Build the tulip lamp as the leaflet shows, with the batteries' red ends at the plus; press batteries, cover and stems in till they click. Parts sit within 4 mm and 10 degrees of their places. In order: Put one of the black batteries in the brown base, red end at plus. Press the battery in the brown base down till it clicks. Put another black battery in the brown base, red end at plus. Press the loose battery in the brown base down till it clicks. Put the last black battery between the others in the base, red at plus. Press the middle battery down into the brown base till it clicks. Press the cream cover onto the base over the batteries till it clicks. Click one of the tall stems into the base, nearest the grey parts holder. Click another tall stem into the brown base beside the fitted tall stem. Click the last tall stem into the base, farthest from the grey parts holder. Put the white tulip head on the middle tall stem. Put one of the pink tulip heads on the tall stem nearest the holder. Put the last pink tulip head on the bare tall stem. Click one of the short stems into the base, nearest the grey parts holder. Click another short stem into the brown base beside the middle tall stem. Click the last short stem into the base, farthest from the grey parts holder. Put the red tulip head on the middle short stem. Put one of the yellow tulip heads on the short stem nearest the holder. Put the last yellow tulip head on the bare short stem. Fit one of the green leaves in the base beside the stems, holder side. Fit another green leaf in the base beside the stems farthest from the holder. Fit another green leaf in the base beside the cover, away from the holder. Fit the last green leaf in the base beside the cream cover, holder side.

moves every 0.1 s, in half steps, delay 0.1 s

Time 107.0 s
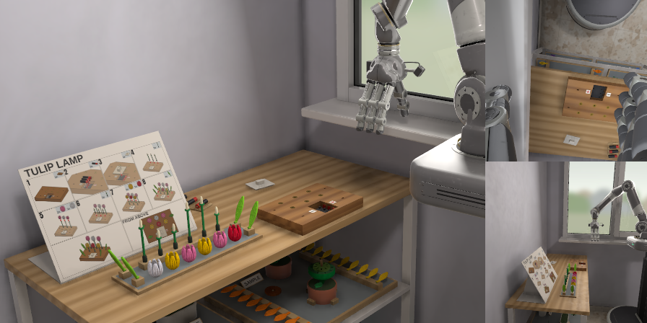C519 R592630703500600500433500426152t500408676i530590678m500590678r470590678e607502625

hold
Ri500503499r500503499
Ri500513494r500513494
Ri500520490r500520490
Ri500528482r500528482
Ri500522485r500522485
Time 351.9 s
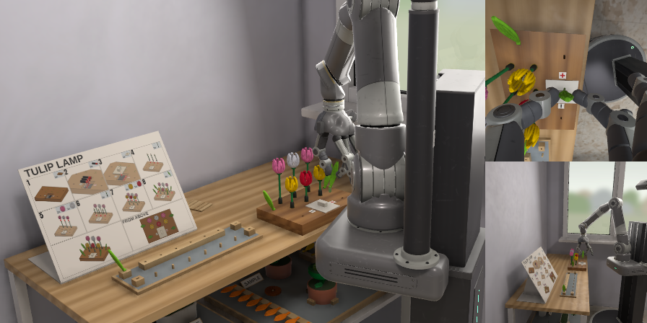C519 R559669709500600495568496427016t500479676i530595676m500518678r470595676e569543633

R545514544
R523518525
R506520508t500506498m500491497
Rt500505498m500492497
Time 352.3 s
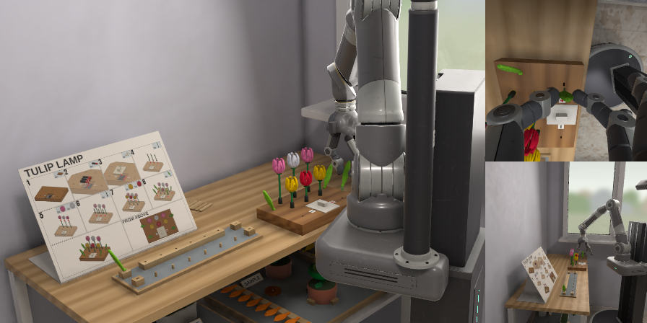C519 R565672716501600495568496426016t500479676i530595676m500518678r470595676e571545639

Rt500503499i500503499m500496499r500503499
R499500498i500506497r500507497
Ri500508496r500509496
Ri500508496m500495498r500508496
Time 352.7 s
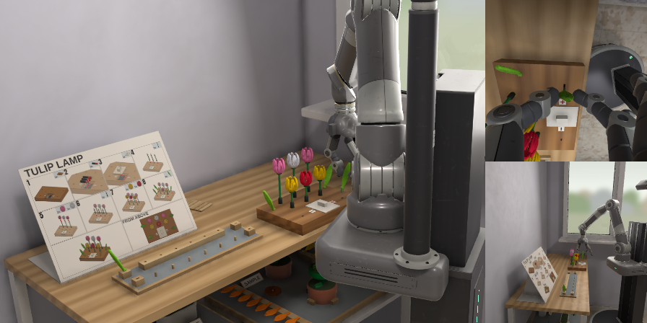C519 R565673715501600496568496426017t500479676i530600674m500519678r470601674e571545639

hold
R500504500500498500500i500504497r500503498
R502510499500492503500
R502514499500490503500
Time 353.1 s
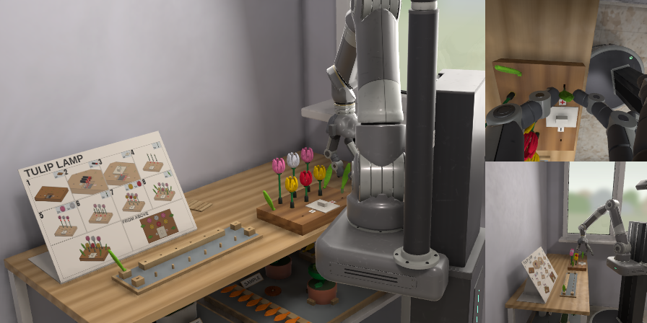C519 R565674715500600496570497428017t500479676i530606671m500519678r470606671e571545640

R500514500
R500510500
R500508500
R500508500
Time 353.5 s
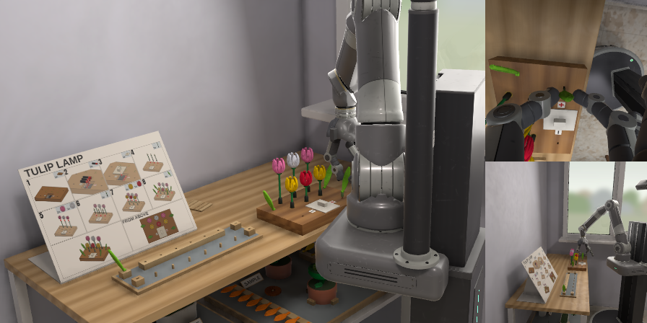C519 R565676715500600495571497430017t500479676i530606670m500519678r470606671e572546641

R499512498
R499510498i500501500r500501499
hold
hold
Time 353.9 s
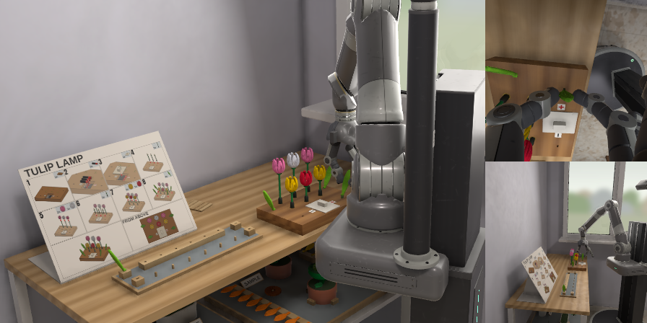C519 R565678715500600495571497430017t500479676i530608670m500519678r470607670e572546643

R500504500
R500508500t500502500m500496499
R500508500t500501500m500499500
Rt500499500m500501500
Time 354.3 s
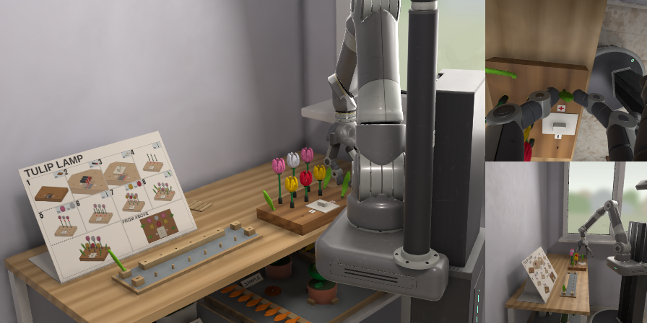C519 R565680715500600495571497430018t500478676i530608670m500520678r470607670e572547643

Rt500498500m500502500
Rt500496500m500503500
Rm500503500
Ri500505497r500505497
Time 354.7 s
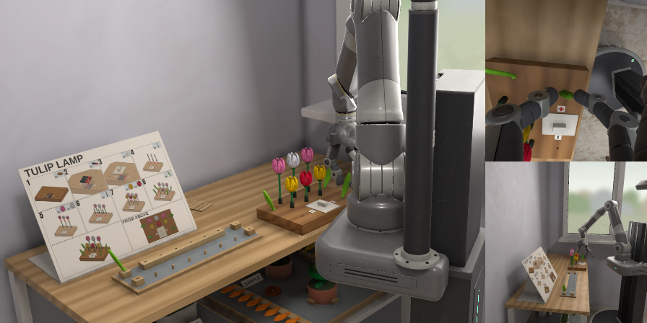C519 R565680715500600496571497430024t500475676i530608670m500522678r470607670e572547643

R500488500i500511493m500502500r500511493
R500476500t500499500i500513491r500513491
R500464500i500511491r500511491
R496452498i500507494r500507494
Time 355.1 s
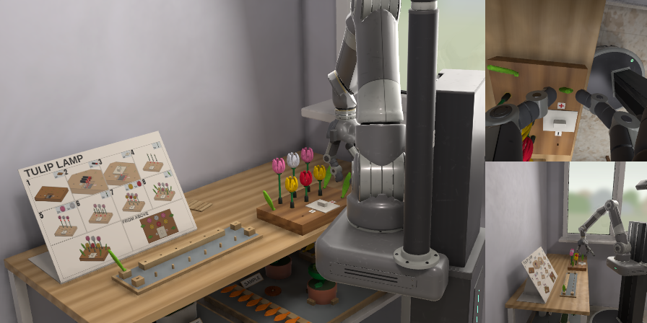C519 R565675715500600496571497430027t500474676i530620661m500524678r470619662e571545640

R487432492i500505496r500505496
R474420482499500498500
R447440465499500496500r500501499
R419472450499500496500
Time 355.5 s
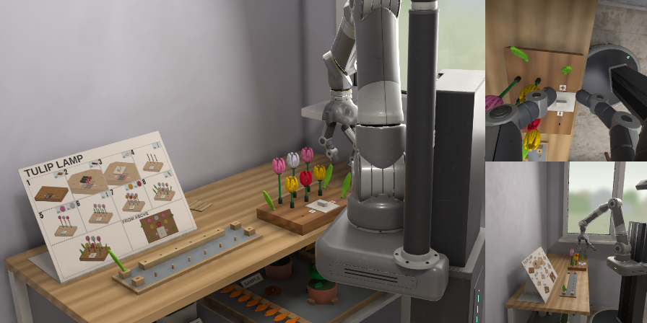C519 R558660711501600496571496430027t500474676i530624657m500524678r470625657e568541629

R406494443499500496500
R406502440499502496500r500504497
R409504440499502496500
R407504442499500496500r500503497
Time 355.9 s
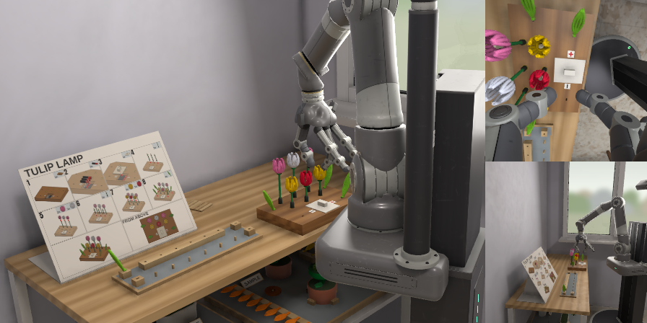C519 R538660698505600496570494429027t500474676i530625657m500524678r470624658e564540621

R407504442499500496500
R407506442499502496500
R407506442500502497500
R407504442500500497500
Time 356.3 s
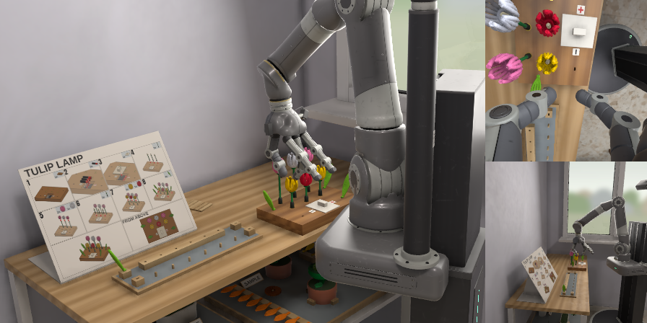C519 R517661684509600497569491428027t500474676i530625657m500524678r470625657e561540619

R407504442499500496500e484504519
R412504445
R440504462499500498500
R466502478
